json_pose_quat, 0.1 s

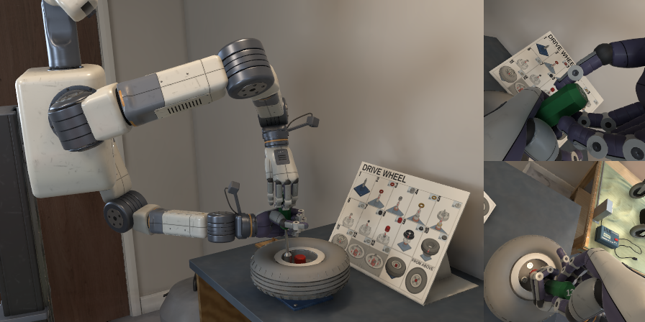R 542 -61 1106, 2 33 -94, -5 -94 -33, 24, tips 15 28 124, 21 66 125, 4 69 125, -12 63 121, -28 65 109. L 588 -101 1055, 73 -68 -4, -68 -73 5, 10, tips 15 -7 124, 19 -31 82, 6 -33 82, -9 -31 79, -19 -32 72. Base. Camera 85 -1429 1562, 24 94 -24, 96 -26 -6
{"right": {"position": [0.542, -0.061, 1.106], "rotation": [0.170, -0.985, 0.028, -0.004], "gripper": 0.024, "thumb": [0.015, 0.028, 0.124], "index": [0.021, 0.066, 0.125], "middle": [0.004, 0.069, 0.125], "ring": [-0.012, 0.063, 0.121], "little": [-0.028, 0.065, 0.109]}, "left": {"position": [0.588, -0.101, 1.055], "rotation": [0.272, 0.676, -0.246, 0.639], "gripper": 0.010, "thumb": [0.015, -0.007, 0.124], "index": [0.019, -0.031, 0.082], "middle": [0.006, -0.033, 0.082], "ring": [-0.009, -0.031, 0.079], "little": [-0.019, -0.032, 0.072]}, "base": [0.000, 0.000, 0.000]}

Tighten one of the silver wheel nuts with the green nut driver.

{"right": {"position": [0.542, -0.060, 1.107], "rotation": [0.172, -0.985, 0.031, -0.004], "gripper": 0.009, "thumb": [0.020, 0.047, 0.118], "index": [0.020, 0.055, 0.122], "middle": [0.004, 0.059, 0.122], "ring": [-0.012, 0.064, 0.122], "little": [-0.028, 0.066, 0.109]}, "left": {"position": [0.591, -0.099, 1.057], "rotation": [0.250, 0.685, -0.221, 0.648], "middle": [0.006, -0.033, 0.083], "ring": [-0.009, -0.030, 0.078], "little": [-0.017, -0.033, 0.072]}}
